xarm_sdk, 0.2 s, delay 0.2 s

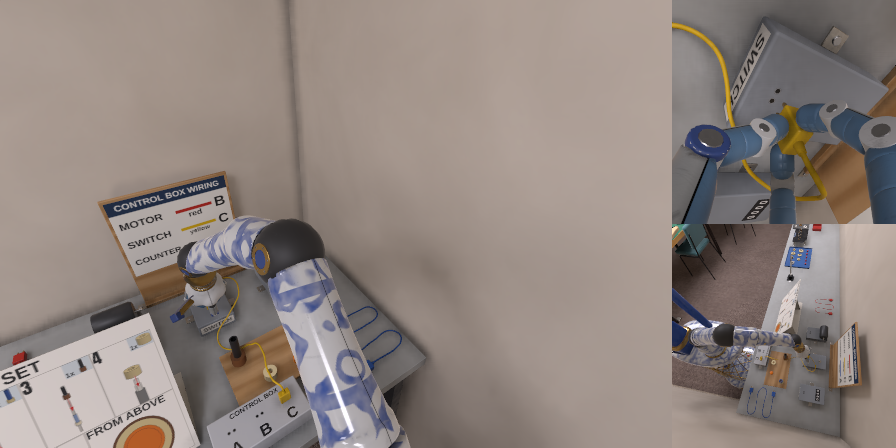R 700 53 871, 39 -2 -92, 92 0 39, 13, tips 0 -5 145, 17 8 145, -18 9 145. Base. Head -33 35. Camera 14 103 1547, 69 -45 -57, -55 -83 0
arm.set_servo_cartesian([699.9, 52.9, 871.0, 157.0, 1.2, 89.4])
arm.set_gripper_position(79)
arm.move_thumb(0.0, -5.1, 145.2)
arm.move_index(16.7, 8.5, 145.1)
arm.move_middle(-17.9, 8.8, 145.3)
base.move(0.0, 0.0, 0.0)
head.move(-33.5, 34.6)

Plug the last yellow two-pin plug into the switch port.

arm.set_servo_cartesian([701.0, 52.5, 868.8, 156.9, 1.1, 89.3])
arm.set_gripper_position(0)
arm.move_thumb(0.0, -2.0, 143.2)
arm.move_index(1.9, 3.6, 137.5)
arm.move_middle(-1.9, 3.8, 137.3)
base.move(0.1, 0.0, 0.0)
